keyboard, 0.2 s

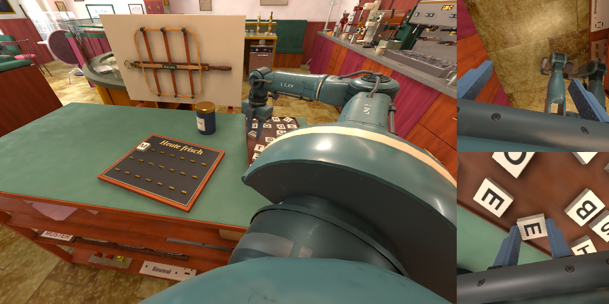R 104 385 586, 0 100 0, 72 0 -69, 36. L -430 221 -211, 0 100 0, 57 0 82, 110. Base. Head -55 40. Camera 412, 0 64 77, 100 0 0

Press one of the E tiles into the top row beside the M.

R> a1 r15 x10
